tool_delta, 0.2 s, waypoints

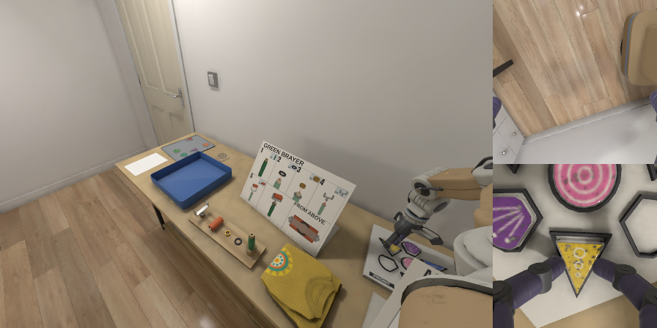R 539 637 392, 0 100 0, -91 0 -41, 23, tips 0 -16 146, 0 23 146. L -593 336 -292, 0 100 0, 87 0 50, 126, tips 0 75 146, 0 -74 147. Base. Head -30 35. Camera 676, 0 58 82, 100 0 0

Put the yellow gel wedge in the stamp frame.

R500500501500500500501t500499500i500501500 L500500500500500500500 B500500500
